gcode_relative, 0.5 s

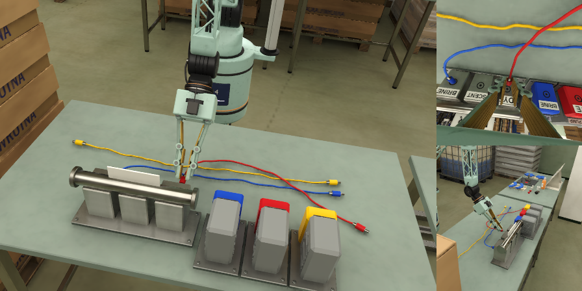R 782 16 85, 70 0 -72, 0 100 0, 16. Camera 1548 204 866, -76 -9 -65, -18 98 7

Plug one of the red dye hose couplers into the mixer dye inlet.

G91 G1 X13.0 Y-0.6 Z-0.2 A0.1 B0.0 C0.6 S0.0
